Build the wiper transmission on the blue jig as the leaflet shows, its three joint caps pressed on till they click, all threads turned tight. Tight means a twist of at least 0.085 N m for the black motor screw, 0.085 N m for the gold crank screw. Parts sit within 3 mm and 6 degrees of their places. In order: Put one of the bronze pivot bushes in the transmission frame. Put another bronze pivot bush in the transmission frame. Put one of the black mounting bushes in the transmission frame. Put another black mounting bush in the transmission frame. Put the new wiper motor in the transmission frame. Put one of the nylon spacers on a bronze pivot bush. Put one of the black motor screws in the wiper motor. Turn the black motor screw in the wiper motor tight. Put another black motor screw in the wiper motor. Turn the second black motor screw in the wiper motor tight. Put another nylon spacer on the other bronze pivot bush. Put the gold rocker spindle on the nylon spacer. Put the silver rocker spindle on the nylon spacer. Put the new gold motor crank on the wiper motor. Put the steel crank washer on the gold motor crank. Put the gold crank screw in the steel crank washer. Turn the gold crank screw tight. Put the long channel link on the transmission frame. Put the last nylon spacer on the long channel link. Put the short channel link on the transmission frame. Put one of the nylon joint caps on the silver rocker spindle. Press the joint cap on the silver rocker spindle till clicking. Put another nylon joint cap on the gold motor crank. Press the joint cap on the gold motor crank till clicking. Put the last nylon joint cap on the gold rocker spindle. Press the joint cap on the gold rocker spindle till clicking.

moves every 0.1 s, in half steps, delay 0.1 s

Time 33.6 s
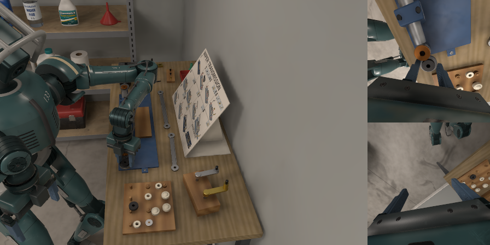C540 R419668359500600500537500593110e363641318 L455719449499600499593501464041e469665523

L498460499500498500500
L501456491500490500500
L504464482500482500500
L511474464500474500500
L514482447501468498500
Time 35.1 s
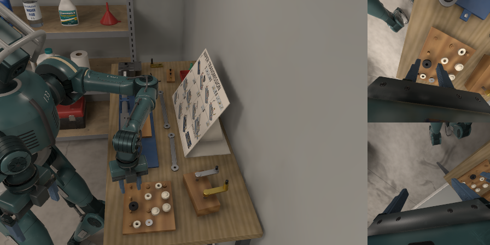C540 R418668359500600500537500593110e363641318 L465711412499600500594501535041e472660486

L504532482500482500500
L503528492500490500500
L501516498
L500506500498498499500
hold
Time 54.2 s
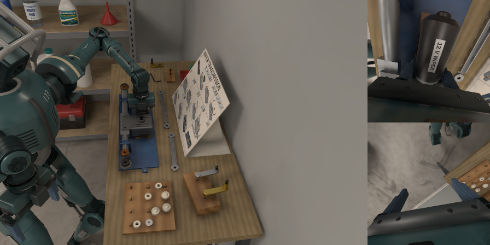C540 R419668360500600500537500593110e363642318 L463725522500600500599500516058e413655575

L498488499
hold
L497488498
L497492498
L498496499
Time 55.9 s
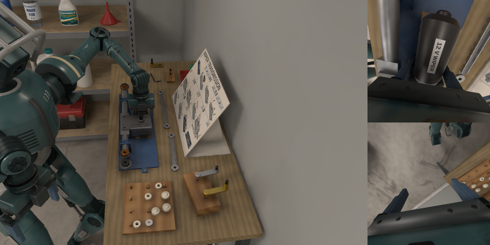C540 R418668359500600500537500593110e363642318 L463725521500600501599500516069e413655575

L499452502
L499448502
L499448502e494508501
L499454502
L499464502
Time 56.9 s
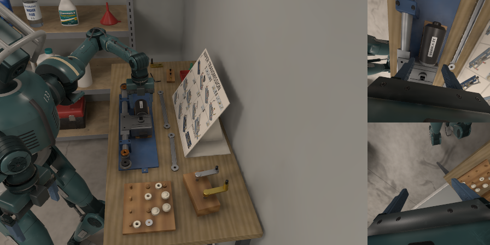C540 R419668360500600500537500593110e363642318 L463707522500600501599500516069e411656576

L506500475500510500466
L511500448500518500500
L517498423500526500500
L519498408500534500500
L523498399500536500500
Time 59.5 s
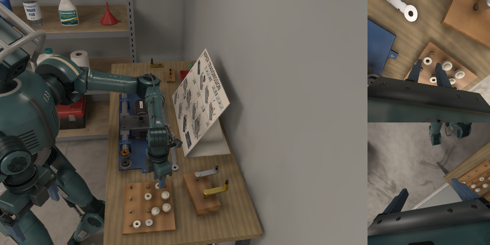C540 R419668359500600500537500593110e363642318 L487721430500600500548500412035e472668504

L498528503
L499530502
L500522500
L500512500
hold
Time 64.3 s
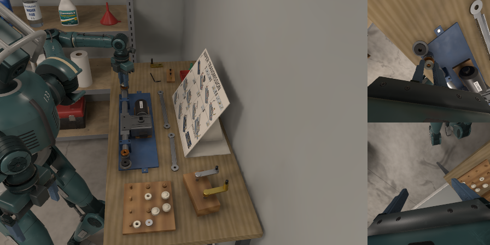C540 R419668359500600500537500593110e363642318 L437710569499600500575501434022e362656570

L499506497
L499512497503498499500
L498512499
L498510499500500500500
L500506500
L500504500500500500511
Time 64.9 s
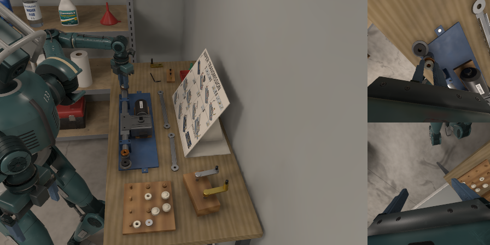C540 R418668359500600500537500593110e363642318 L436712569499600502576502435022e362657570

hold
hold
hold
hold
hold
L500482500
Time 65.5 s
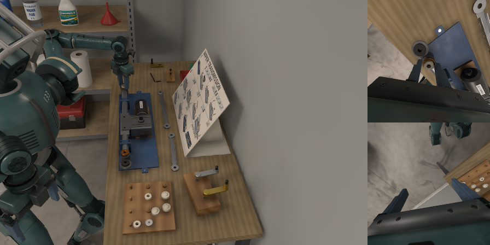C540 R418668359500600500537500593110e363642318 L436712569499600502576502435033e362657570

L502466501500498500486
L504462500500488500500
L509466501500480500500e511496505
L521470501500472500500e524498510
L534474502500466500500
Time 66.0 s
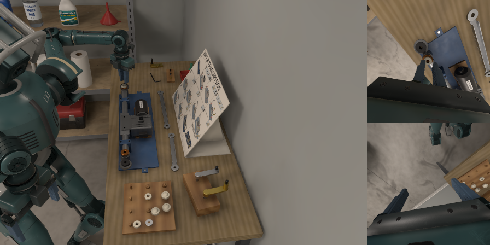C540 R418668359500600500537500593110e363642318 L438704569500600502582501443019e363655570

L546482502500462500500
L553492505500462500500
L561498505500462500500
L565502505500462500500
L568506505500462500500
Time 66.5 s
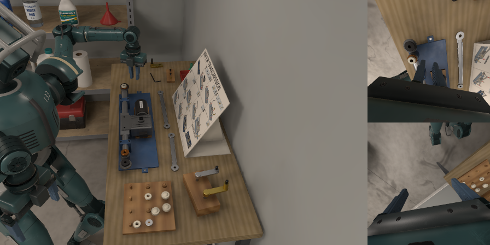C540 R418668359500600500537500593110e363642318 L452701570499600501597501475019e376653575

L568508505500464500500e566506511
L568506505501464498500e568510507
L567504506501462498500
L561504505500464500500
L553502505500468500500
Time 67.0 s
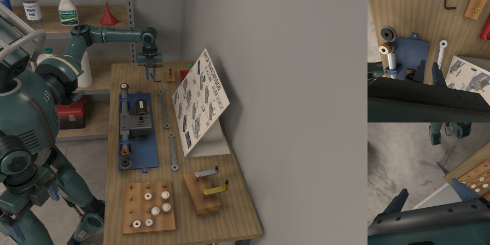C540 R419668359500600500537500593110e363642318 L470703571499600501599501511019e394654577

L540498504501476498500
L527496502501484498500
L513498501500492500500
hold
hold
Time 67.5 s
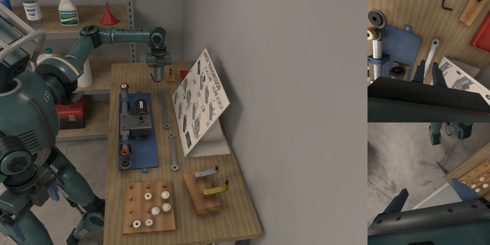C540 R419668359500600500537500593110e363642318 L478702572499600501596501527019e404654577

L498500499
hold
B498503500
B494508500
B491515500
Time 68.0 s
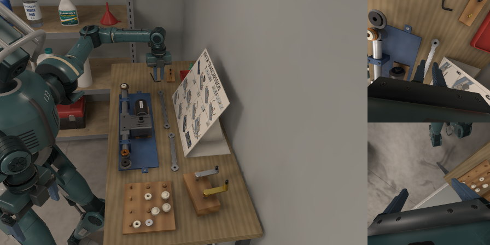C540 R418668360500600500537500593110e363642318 L478702572499600501596501527019e404654577

B488521500
B485526500
B482530500
B480532499
B479534499
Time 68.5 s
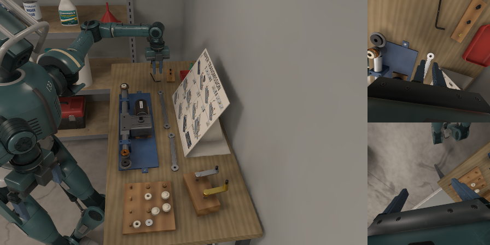C540 R416668375500600500537500593110e361642332 L475702588499600501596501527019e401654591

B479535500
B480535500
B481533500
B482530499
B484527499
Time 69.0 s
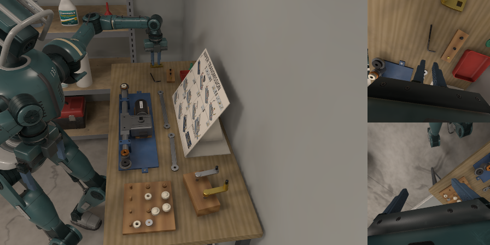C540 R412668397500600500537500593110e357642353 L472703609499600501596501526019e398654612

B487522500
B490517500
B493511500
B497505500
hold
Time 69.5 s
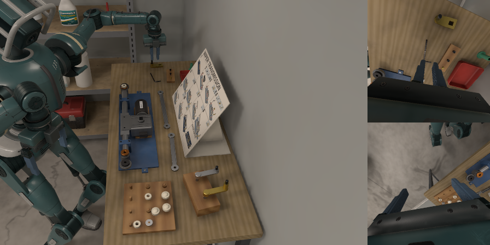C540 R410668408500600500537500593110e354642366 L470703620499600501596501526019e396654625

hold
L514508500500492500500
L530518505500482500500
L546524505500474500500
L556524504500468500500
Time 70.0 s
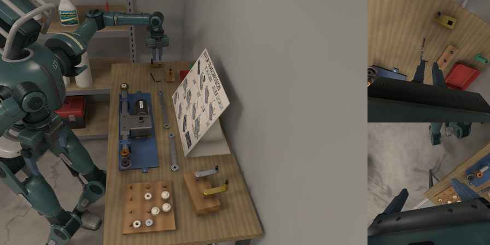C540 R410668408500600500537500593110e355642366 L475705620499600501594501535019e399654625

L563526504500464500500
L563530504503464499500
L550534503503468499500
L536538503501472498500
L520538503500480500500
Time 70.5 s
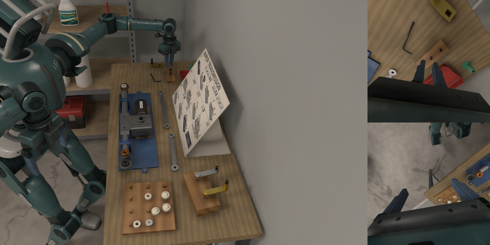C540 R410668408500600500537500593110e355642366 L490713621499600501578500562019e414657621

L506532501500488500500
L500518500
hold
hold
hold
hold
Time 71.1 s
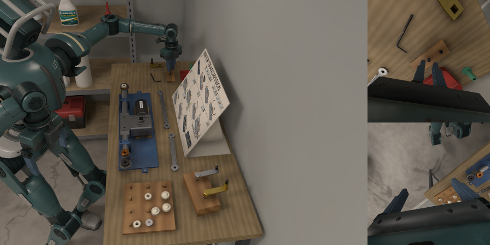C540 R410668408500600500537500593110e354642366 L491719622499600501573500568019e417658620

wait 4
L499514502
L499528502
L500530500
L500524500
L500514500
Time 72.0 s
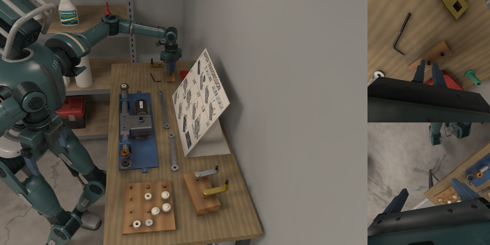C540 R410668408500600500537500593110e355642366 L491724622499600501573500568019e417658620

hold
hold
L500500500500500500481
hold
hold
hold
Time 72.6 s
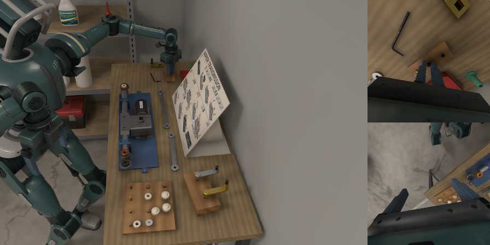C540 R410668408500600500537500593110e355642366 L491725622499600501573500568009e417658620

hold
hold
L500480500
L499458497500498500500
L494446487500488500500
L487446471500478500500
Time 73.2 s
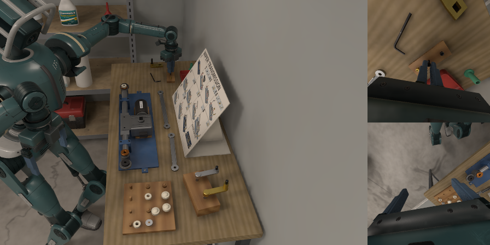C540 R410668408500600500537500593110e355642366 L491721622499600501573500568008e417658620

L477452446500470500500
L468458423500466500500
L460468409500462500500
L457476403499462502500
L456482400499464502500
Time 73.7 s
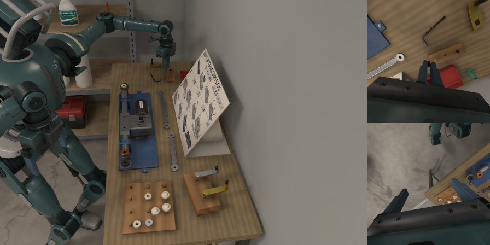C540 R410668408500600500537500593110e355642366 L484709605500600502551498586008e411656622

L455484399499464502500
L455488399499464502500
L456488397499464502500
L457490398499464502500
L457490398497464501500
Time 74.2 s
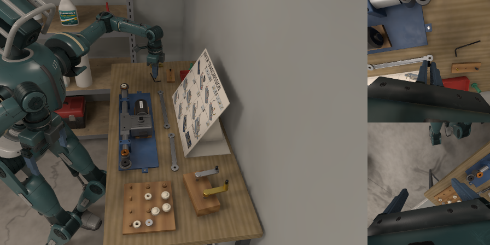C540 R410668408500600500537500593110e355642366 L473704578500600502519498598008e413656621

L456492397497464501500
L457492398500464500500
Re500502500 L457492398500464500500e567508464
L457494398499464502500
L458494401499462502500
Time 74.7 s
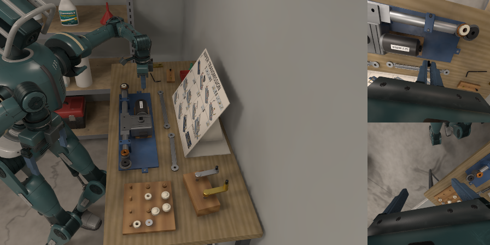C540 R410668408500600500537500593110e355642366 L461702550500600501486499599008e427659615

L458498401500462500500
L458500401498462499500
L459504404498462499500
L464512414499464502500
L472520428499466502500
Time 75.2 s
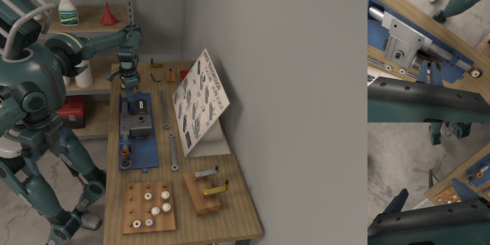C540 R410668408500600500537500593110e355642366 L450701523500600500453500588008e448660596

L481528455498476499500
L491530480498486499500
L499518494
L501506498
hold
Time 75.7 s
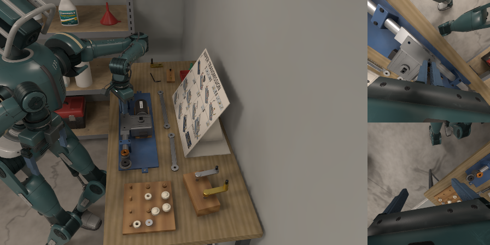C540 R410668408500600500537500593110e355642366 L445707512499600500437500578008e455664585

L500500500
hold
L499506502
L499512502
L499514502
L500514500
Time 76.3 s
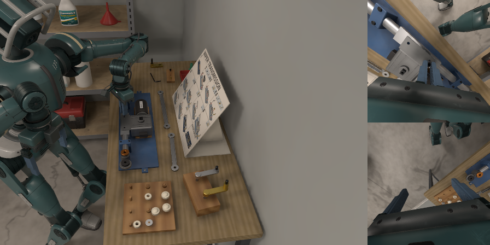C540 R410668408500600500537500593110e355642366 L445709512499600500437500578008e455664586

hold
hold
L500500500
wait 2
L500502500500510500500
L502506501500520500500
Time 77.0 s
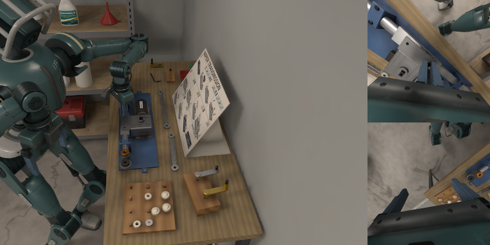C540 R410668408500600500537500593110e355642366 L445711512499600500437500578008e455665586

L502506501500526500500e499496502
L500504500500526500500
L500502500500520500500
L500504500500514500500
L500502500500508500500
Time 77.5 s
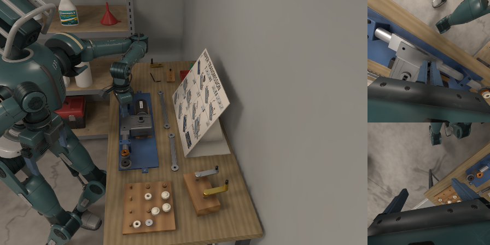C540 R410668408500600500537500593110e355642366 L445712512499600500456500590008e455665586

hold
hold
L500502500500544500500
L500504500500590500500
L500504500500606500500
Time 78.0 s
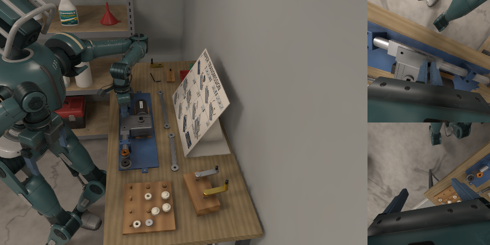C540 R410668408500600500537500593110e355642366 L445712512499600500479500598008e455665586

L500504500500608500500e500498500
L500504500500608500500
L500504500500608500500
L500504500500608500500
L500504500500608500500
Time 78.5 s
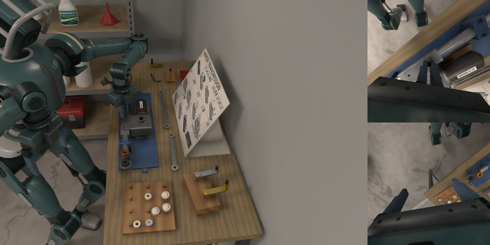C540 R410668408500600500537500593110e355642366 L445712512500600500572500570008e455665586

L502504501500608500500e500492500
L502504501500610500500
L502504501500608500500
L502504501500608500500
L502504501500608500500
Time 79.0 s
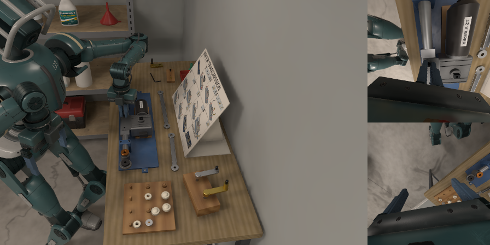C540 R410668408500600500537500593110e355642366 L445713512499600500597501476008e455665586

L502504501500608500500
L502504501500608500500e499496497
L502504501500608500500
L503504499500608500500
L503504499500608500500
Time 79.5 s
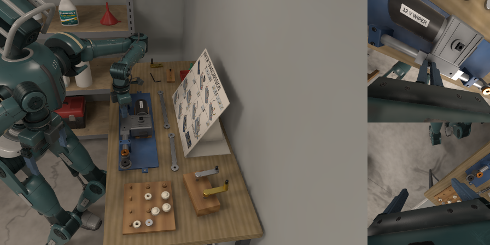C540 R410668408500600500537500593110e355642366 L445713512499600500540500408008e455664586

L503504499498608499500
L503504499498608499500e499496502
L503504499500608500500
L503504499500608500500
L503504499498608499500
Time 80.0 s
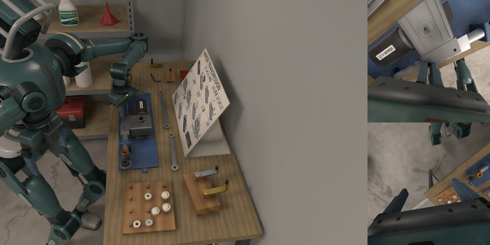C540 R410668408500600500537500593110e355642366 L445713512499600500435500424008e455664586

L503504499498604499500
L503504499500586500500
L501504498500562500500e501496503
L501504498500534500500
hold
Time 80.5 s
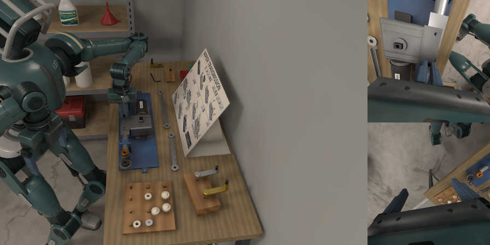C540 R410668408500600500537500593110e355642366 L445713512500600500400500491008e455664586

hold
L501504498500500500510
L501504498500500500509
hold
hold
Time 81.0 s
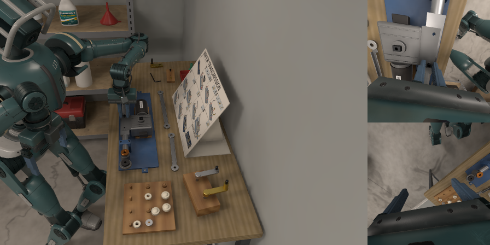C540 R410668408500600500537500593110e355642366 L445713512499600500400499493017e455664586

L500500500498490499500
L500498500498452499500
L500496500500410500500
L500496500500390500500
L500498500500386500500
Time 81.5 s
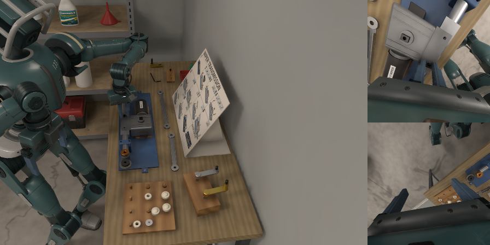C540 R410668408500600500537500593110e355642366 L445713512500600500413500450017e455664586

L500500500500386500500e500498500
L500502500500386500500
L500502500500386500500
L499500502500386500500
L500500500500386500500e501496503
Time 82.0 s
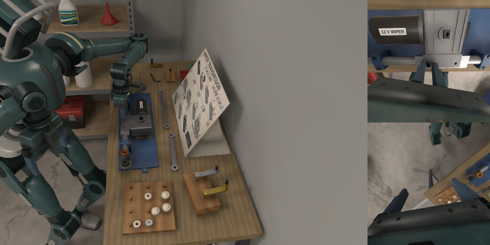C540 R410668408500600500537500593110e355642366 L445713512500600500502500400017e455665586

L500500500500386500500
L500500500502386501500
L500498500500388500500
L500500500500386500500
L500500500500386500500
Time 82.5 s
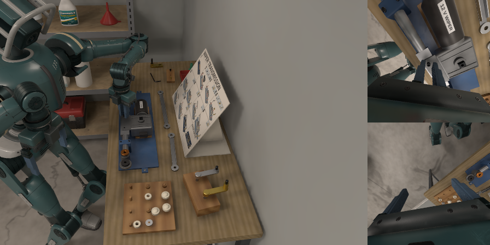C540 R410668408500600500537500593110e355642366 L445712512500600500588500453017e455665586

L500500500500386500500e500496500
L500500500500386500500
L500500500500386500500
L500500500500386500500
L500500500500388500500
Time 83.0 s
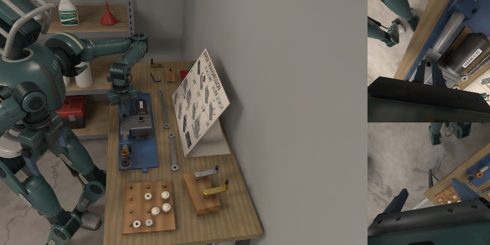C540 R410668408500600500537500593110e355642366 L445713512500600500583500555017e455665586

L500500500500388500500e500496500
L500500500500386500500
L500500500500386500500
L500502500500386500500
L500500500500386500500
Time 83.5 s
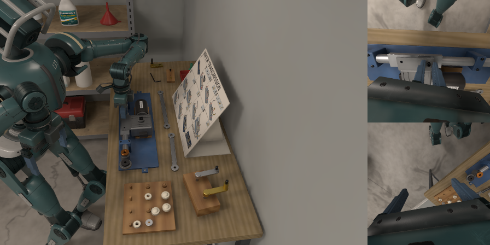C540 R410668408500600500537500593110e355642366 L445713512500600500503500600017e455665586

L500500500500386500500e500496500
L500500500500390500500
L500500500500410500500
L500500500500436500483
L500500500500464500500
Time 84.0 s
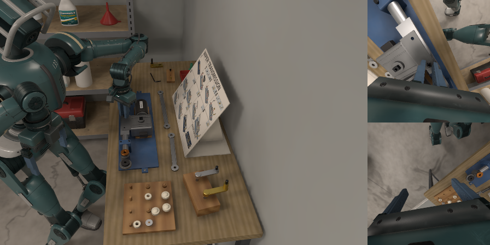C540 R410668408500600500537500593110e355642366 L445713512499600500415499553017e455665586

hold
hold
L500500500500508500500
L500500500500548500500
L500500500500590500500
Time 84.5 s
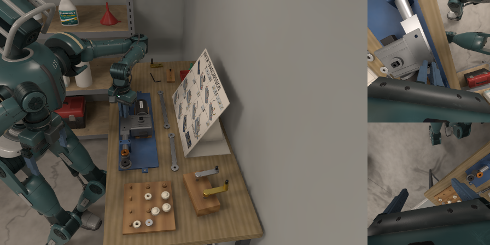C540 R410668408500600500537500593110e355642366 L445713512499600500413499549009e455665586

L500500500500610500500e501492498
L500500500500614500500
L500500500499614502500
L500500500499614502500
L500500500500614500500
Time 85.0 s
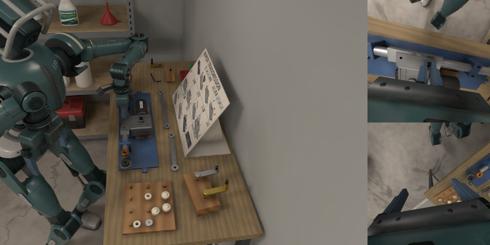C540 R410668408500600500537500593110e355642366 L445713512499600500497500600009e455665586

L500500500500614500500
L500500500500614500500e500498500
L500500500500614500500
L500500500500614500500
L500500500500614500500e501496503
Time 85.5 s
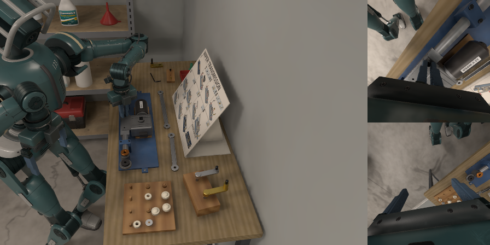C540 R410668408500600500537500593110e355642366 L445713512500600500586500551009e455665586

L500500500500614500500
L500500500500614500500
L500500500500614500500
L500500500500612500500
L502500501500614500500e499494502
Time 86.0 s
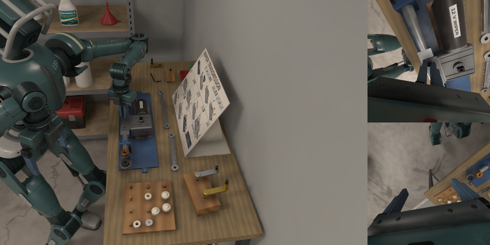C540 R410668408500600500537500593110e355642366 L445713512500600500586500449009e455665586

L502500501500614500500
L502500501500614500500
L502500501500614500500
L500500500500614500500
L500500500500614500500e500494496
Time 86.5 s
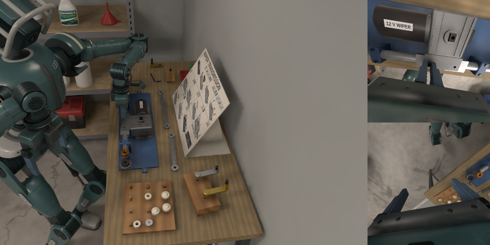C540 R410668408500600500537500593110e355642366 L445713512500600500497500400009e455665586

L500500500500614500500
L502500501500614500500
L502500501500614500500
L500500500500610500500
L500500500500590500500
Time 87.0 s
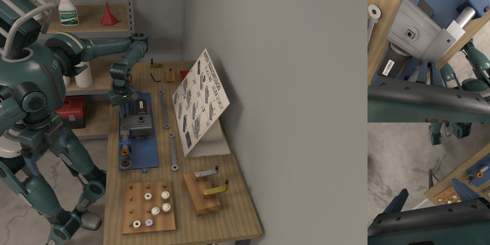C540 R410668408500600500537500593110e355642366 L445713512500600500411499454009e455665586

L500500500500564500500e501494503
L500500500500534500500
L500500500500512500500
hold
hold
